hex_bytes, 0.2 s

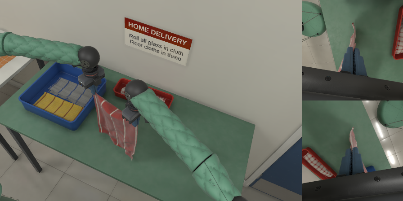R 4 888 588, 1 100 0, -66 1 -75, 2. L -195 888 755, 1 100 0, 66 -1 75, 2. Camera 2140, 6 78 63, 100 -8 0

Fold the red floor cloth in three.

8068597717E98086F7F8A7F269E7737E98086EAF8A
